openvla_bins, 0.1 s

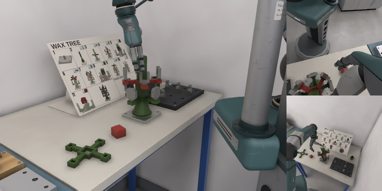R -12 -132 890, 18 60 78, 6 79 -62, 96, tips 15 -12 123, 21 106 124, 4 106 125. Base. Camera 1220, 1 -94 -34

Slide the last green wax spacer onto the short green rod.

127 123 130 130 133 132 217 128 133 128 128 123 128 128 123 128 128 128 128
